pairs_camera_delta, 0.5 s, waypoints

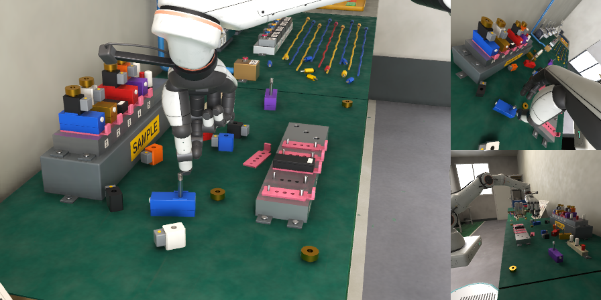R -63 7 979, 0 91 42, 3 -42 91, 38, tips 21 37 177, 34 96 178, 9 96 178, -14 57 93, -30 55 85. Base. Camera 517, 2 -91 -41

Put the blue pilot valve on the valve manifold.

position x=-25 y=+6 z=-12 rotation rx=-0.1 ry=-1.6 rz=-0.1 grip=+1 thumb thumb_x=+0 thumb_y=+0 thumb_z=+0 index index_x=+0 index_y=+0 index_z=+0 middle middle_x=+0 middle_y=+0 middle_z=+0 ring ring_x=+0 ring_y=+0 ring_z=+0 little little_x=+0 little_y=+0 little_z=+0 | base forward=+0 left=+0 turn_left=+0.0
